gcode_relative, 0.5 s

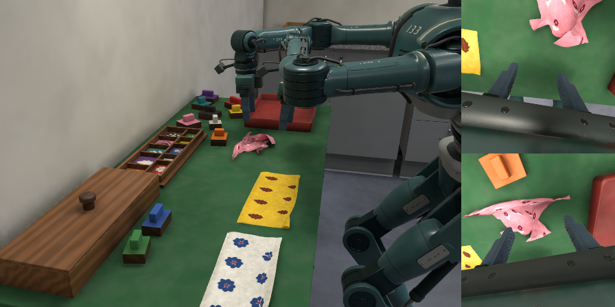R 530 -33 90, -8 0 -100, 5 -100 0, 80. L 409 43 96, 8 2 -100, -10 -99 -3, 63. Base. Camera 275 1178 490, 23 -89 -40, -97 -25 0

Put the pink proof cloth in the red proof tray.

T1 G91 G1 X7.9 Y-3.2 Z-14.9 A0.0 B0.1 C-2.7 S90.9
T2 G91 G1 X-3.9 Y-5.8 Z-2.1 A5.0 B0.1 C-17.9 S55.0
